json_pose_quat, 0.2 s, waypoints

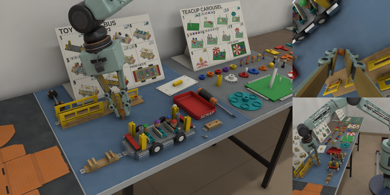R 535 -720 39, -21 18 -96, 75 -60 -28, 21. Base. Camera 860 -19 579, -44 -72 -54, -86 51 2
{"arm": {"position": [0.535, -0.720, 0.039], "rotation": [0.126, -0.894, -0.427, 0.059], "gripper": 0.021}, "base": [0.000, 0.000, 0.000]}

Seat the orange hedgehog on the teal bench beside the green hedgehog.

{"arm": {"position": [0.535, -0.719, 0.049], "rotation": [0.126, -0.895, -0.425, 0.059], "gripper": 0.017}}
